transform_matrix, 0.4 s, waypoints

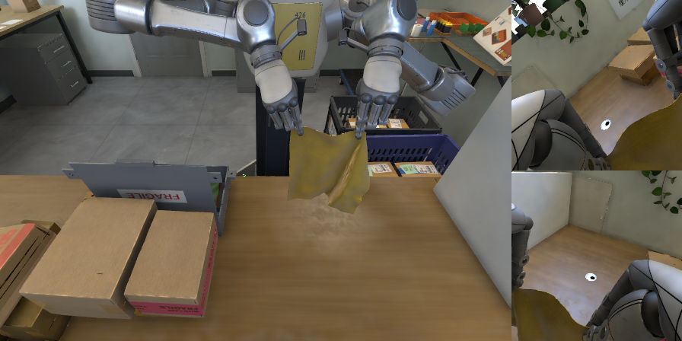R 617 3 350, -1 38 -93, 100 3 1, 0, tips 17 44 135, 19 55 136, 7 48 68, -11 46 60. L 630 134 354, 13 -3 -99, -97 20 -14, 0, tips 17 -42 135, 18 -56 136, 7 -49 67, -11 -46 60. Base. Camera 1099 -71 682, -72 -3 -69, -3 100 -1
right matrix: -0.033 0.999 -0.007 0.617 0.925 0.033 0.378 0.003 0.378 0.006 -0.926 0.350; gripper: 0.000; thumb: 0.017 0.044 0.135; index: 0.019 0.055 0.136; middle: 0.007 0.048 0.068; ring: -0.011 0.046 0.060
left matrix: -0.205 -0.970 0.134 0.630 -0.979 0.203 -0.028 0.134 0.000 -0.137 -0.991 0.354; gripper: 0.000; thumb: 0.017 -0.042 0.135; index: 0.018 -0.056 0.136; middle: 0.007 -0.049 0.067; ring: -0.011 -0.046 0.060
base: 0.000 0.000 0.000

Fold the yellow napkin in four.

right matrix: -0.034 0.999 -0.007 0.617 0.925 0.034 0.378 0.003 0.378 0.007 -0.926 0.350; thumb: 0.020 0.068 0.126; index: 0.022 0.034 0.126; ring: -0.011 0.046 0.061
left matrix: -0.217 -0.968 0.124 0.630 -0.976 0.215 -0.028 0.142 0.001 -0.127 -0.992 0.354; thumb: 0.018 -0.051 0.133; index: 0.019 -0.049 0.134; middle: 0.007 -0.048 0.072; ring: -0.011 -0.045 0.063
base: 0.000 0.000 0.001
